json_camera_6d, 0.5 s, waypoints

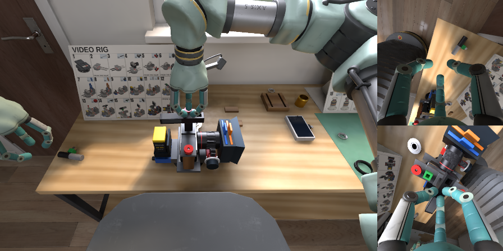R 0 -43 480, 0 66 75, 1 75 -66, 11, tips 0 -14 147, 11 7 148, -12 8 148. L -403 55 451, 0 66 75, -77 -48 42, 34, tips 0 24 146, 21 -13 146, -22 -12 146. Base. Head -1 49. Camera 567, 0 -66 -75
{"right": {"position": [0.000, -0.043, 0.480], "rotation": [1.000, -0.002, 0.007, 0.006, 0.753, -0.658], "gripper": 0.011, "thumb": [0.000, -0.014, 0.147], "index": [0.011, 0.007, 0.148], "middle": [-0.012, 0.008, 0.148]}, "left": {"position": [-0.403, 0.055, 0.451], "rotation": [-0.641, 0.579, -0.504, -0.767, -0.482, 0.423], "gripper": 0.034, "thumb": [0.000, 0.024, 0.146], "index": [0.021, -0.013, 0.146], "middle": [-0.022, -0.012, 0.146]}, "base": [0.000, 0.000, 0.000], "head": [-0.010, 0.853]}

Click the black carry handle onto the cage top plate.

{"right": {"position": [0.001, -0.034, 0.470], "rotation": [1.000, -0.005, 0.007, 0.009, 0.752, -0.659], "gripper": 0.013, "thumb": [0.000, -0.013, 0.146], "index": [0.013, 0.006, 0.146], "middle": [-0.012, 0.006, 0.146]}, "left": {"position": [-0.403, 0.054, 0.451], "rotation": [-0.641, 0.579, -0.504, -0.767, -0.482, 0.423], "gripper": 0.033, "thumb": [0.000, 0.024, 0.146], "index": [0.021, -0.013, 0.146], "middle": [-0.021, -0.012, 0.146]}, "base": [0.000, 0.000, 0.000], "head": [-0.009, 0.853]}
